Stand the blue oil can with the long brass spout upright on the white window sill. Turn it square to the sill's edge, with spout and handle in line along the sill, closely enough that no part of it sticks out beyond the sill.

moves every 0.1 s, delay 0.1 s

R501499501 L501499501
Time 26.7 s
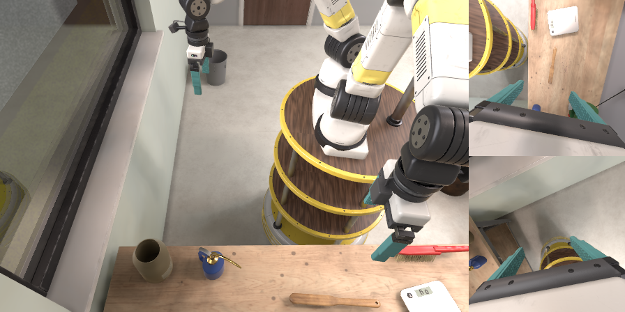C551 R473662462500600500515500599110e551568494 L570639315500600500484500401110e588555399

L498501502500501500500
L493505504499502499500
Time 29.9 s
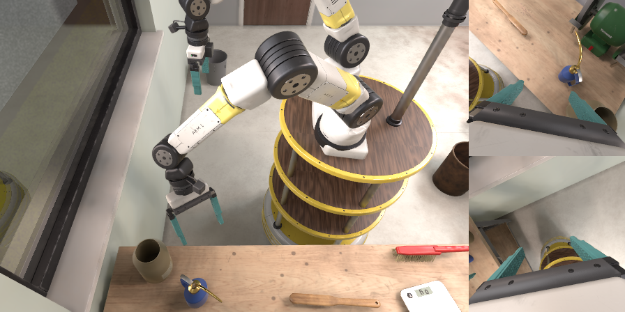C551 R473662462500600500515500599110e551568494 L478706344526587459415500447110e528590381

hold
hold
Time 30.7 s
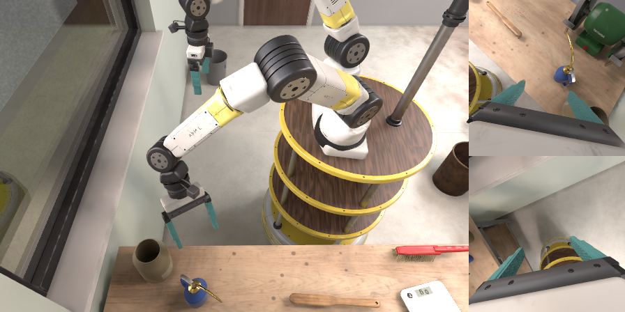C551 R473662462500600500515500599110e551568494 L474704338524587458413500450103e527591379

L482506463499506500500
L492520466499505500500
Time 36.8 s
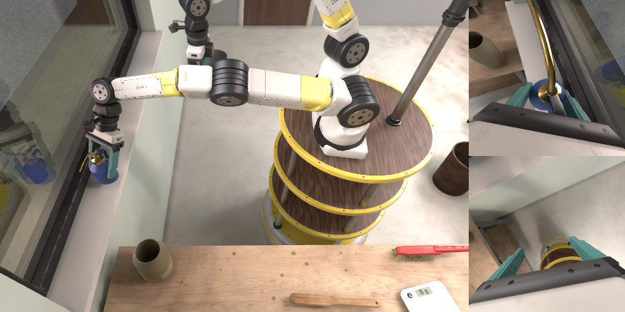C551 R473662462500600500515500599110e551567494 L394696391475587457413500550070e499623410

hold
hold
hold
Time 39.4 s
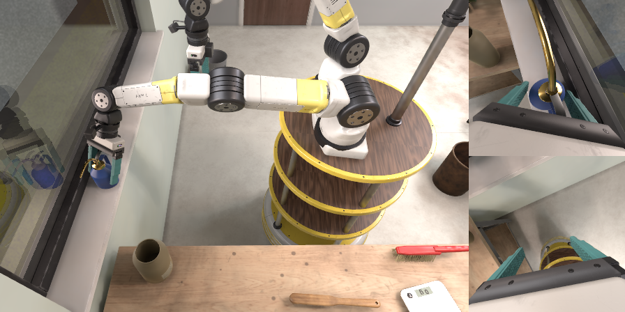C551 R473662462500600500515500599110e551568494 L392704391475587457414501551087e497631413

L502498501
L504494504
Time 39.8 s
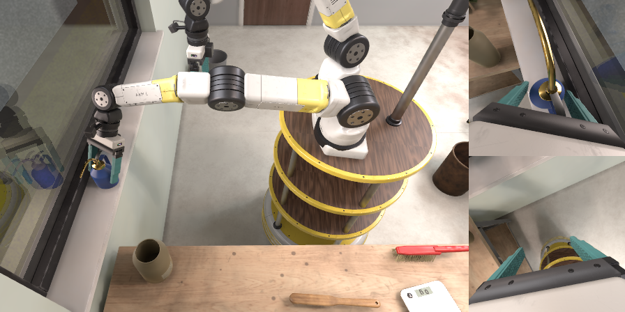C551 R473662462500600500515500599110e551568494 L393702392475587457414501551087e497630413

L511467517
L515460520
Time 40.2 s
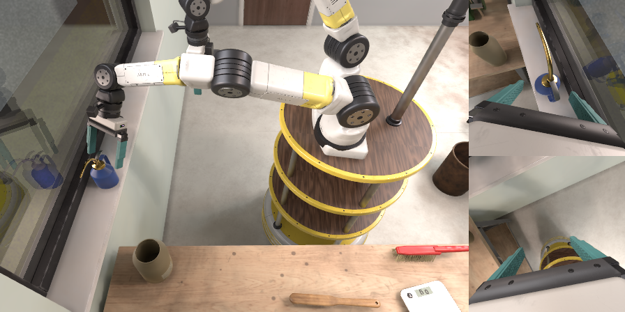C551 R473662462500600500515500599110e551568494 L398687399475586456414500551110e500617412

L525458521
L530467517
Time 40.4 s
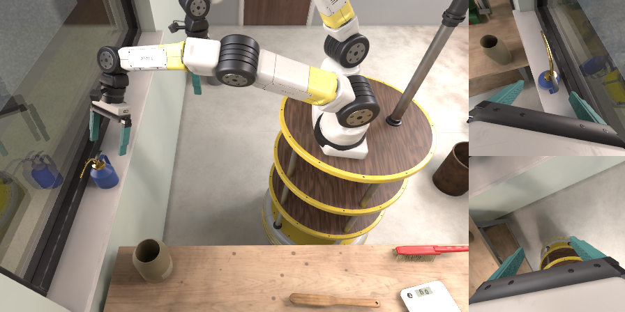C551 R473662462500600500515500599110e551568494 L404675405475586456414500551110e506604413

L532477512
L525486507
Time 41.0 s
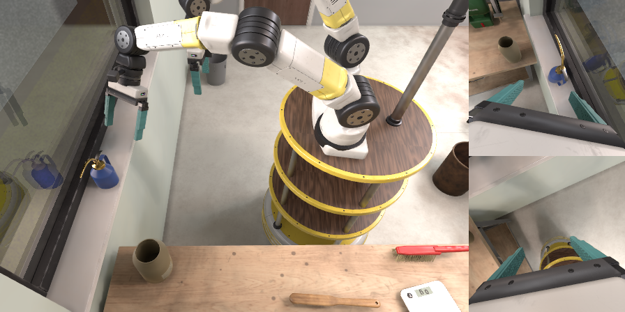C551 R473662462500600500515500599110e551568494 L415669409475587457414500551110e514591411

hold
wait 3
L500499500
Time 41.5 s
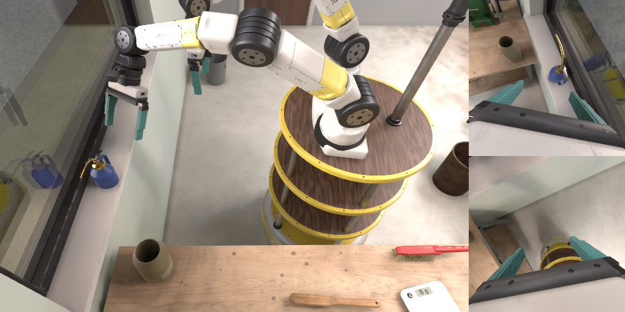C551 R473662462500600500515500599110e551568494 L415669409475587457414501551110e514592411

hold
hold
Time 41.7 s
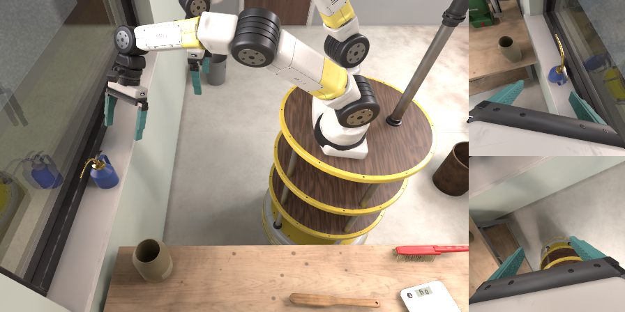C551 R473662462500600500515500599110e551568494 L415669409475587457414501550110e514592411

L502499501
hold
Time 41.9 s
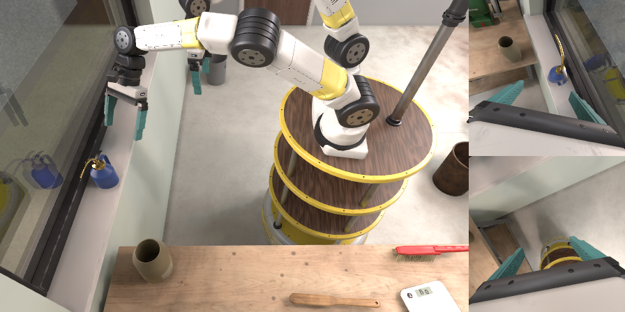C551 R473662462500600500515500599110e551568494 L415669409475587457414501550110e514592411

hold
hold
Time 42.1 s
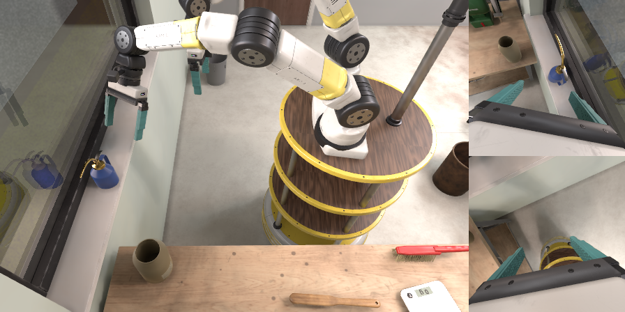C551 R473662462500600500515500599110e551568494 L415669409475587457414501551110e514592411

hold
hold
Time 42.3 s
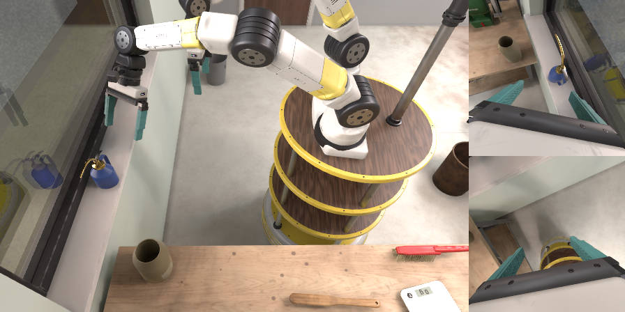C551 R473662462500600500515500599110e551568494 L415669409475587457414501551110e514592411

hold
hold
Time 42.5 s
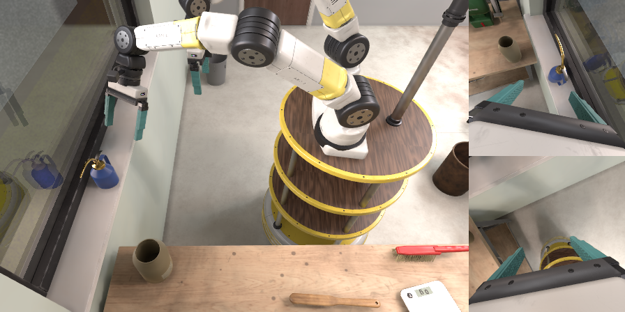C551 R473662462500600500515500599110e551568494 L415669409475587457414501551110e514592411

done
